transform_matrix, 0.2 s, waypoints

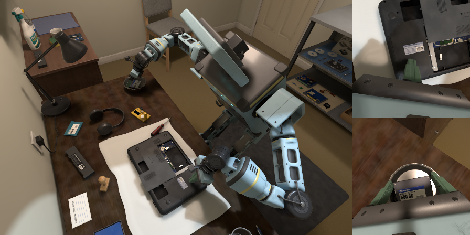R 426 -577 55, 36 -35 -87, -68 -73 1, 99. L 479 215 62, 37 -19 -91, -42 -91 1, 0. Base. Camera 756 495 923, -36 -55 -75, -85 53 2
right matrix: 0.638 -0.683 0.355 0.426 -0.588 -0.730 -0.349 -0.577 0.498 0.013 -0.867 0.055; gripper: 0.099
left matrix: 0.826 -0.422 0.373 0.479 -0.378 -0.906 -0.188 0.215 0.417 0.015 -0.909 0.062; gripper: 0.000
base: 0.000 0.000 0.000

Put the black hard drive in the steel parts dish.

right matrix: 0.638 -0.683 0.355 0.425 -0.588 -0.730 -0.348 -0.577 0.497 0.013 -0.868 0.050; gripper: 0.089
